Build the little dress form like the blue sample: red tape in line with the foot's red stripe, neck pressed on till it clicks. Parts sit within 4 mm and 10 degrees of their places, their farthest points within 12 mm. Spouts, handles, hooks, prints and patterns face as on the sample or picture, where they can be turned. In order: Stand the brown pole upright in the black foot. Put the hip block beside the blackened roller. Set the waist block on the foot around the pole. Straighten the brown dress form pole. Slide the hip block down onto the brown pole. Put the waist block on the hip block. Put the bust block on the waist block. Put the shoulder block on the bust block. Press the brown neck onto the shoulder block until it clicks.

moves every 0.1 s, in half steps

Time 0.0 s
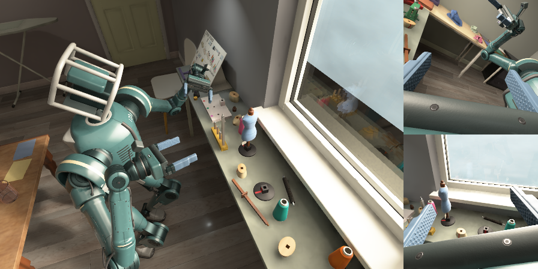C545 R477634370586507551551477417110e422697309 L483659466500507400409458497110e439716528

hold
L499500503505500504500
L498498508511498510500
L497496514519494514500
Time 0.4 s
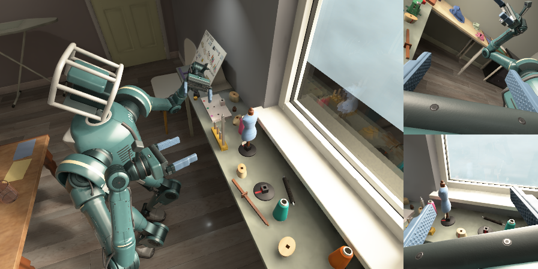C545 R477634370586507551551477417110e422697309 L482659467501513401411454493110e439713530

L496496519524492518500
L497496521526490522500
L495496522527490523500
L495496522528488522500
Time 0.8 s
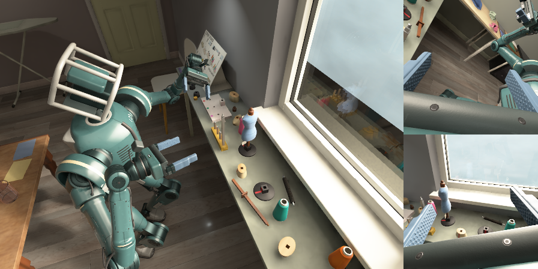C545 R477634370586507551551477417110e422697309 L481658472504532405421444477110e438702539

L496496524528486522500
L496498524528486522500
L495498525527484520500
L495496525526482519500
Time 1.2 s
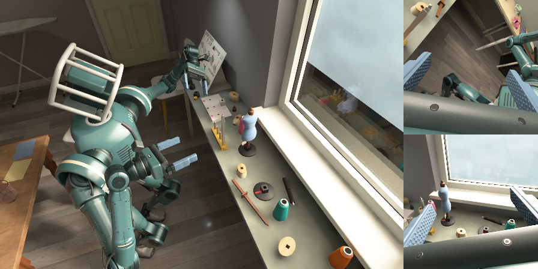C545 R477634370586507551551477417110e422697309 L481657477508552415434439457110e435688547

L496496527526480519500
L497496525525480517500
L497498525527480516500
L496498527527478516500
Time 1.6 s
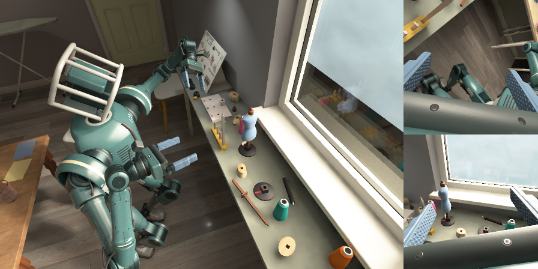C545 R477634371586507551551477417110e422697309 L480657483512569428449442436110e429673552

L494496528526476514500
L494496528525474513500
L497496528524474511500
L498498527524474511500
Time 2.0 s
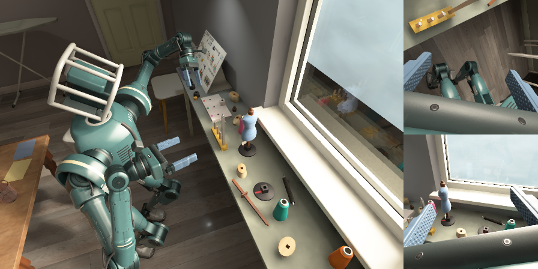C545 R477634370586507551551477417110e422697309 L479656489517582445468451419110e416651554

L497498528525474510500
L495496529524472508500
L495496529523472507500
L495498529522470505500
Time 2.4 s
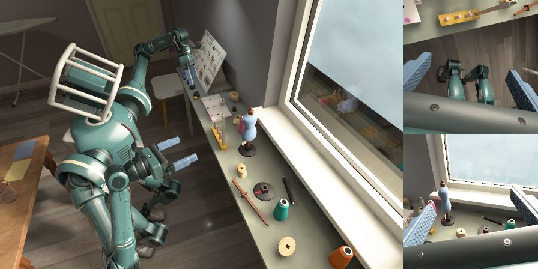C545 R477634371586507551551477417110e422697309 L478655495521591464489466407110e410639552

L495498529524470504500
L496496531523470502500
L495496529522470500500
L495498529522470498500
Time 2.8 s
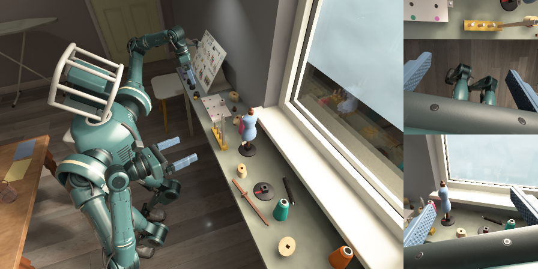C545 R477634370586507551551477417110e422697309 L477655500525595482508480402110e404630548

L495500529522470498500
L497500528521470496500
L497502528520470494500
L496502524517474494500
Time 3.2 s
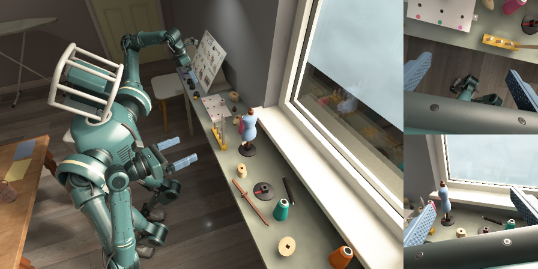C545 R477634370586507551551477417110e422697309 L476655507530595506532496405110e399623544

L496504519514480496500
L499502513508488497500
hold
hold
L500500500500500500500
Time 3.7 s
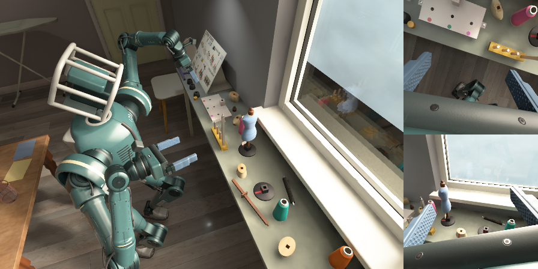C545 R477634370586507551551477417110e422697309 L476655509531594513539500408110e397621542

B504500500
B514500500
L502502499 B528501500
B542502500
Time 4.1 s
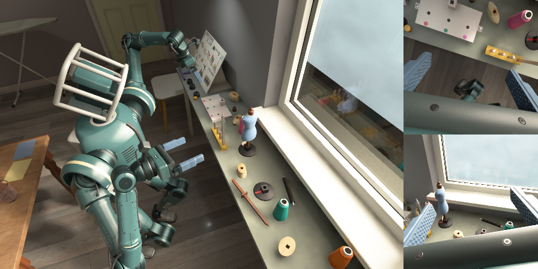C545 R484634369586507551551477417110e427697308 L483655508532594513539500408110e402621541

B553502500
B560502500
B563502500
B562502500
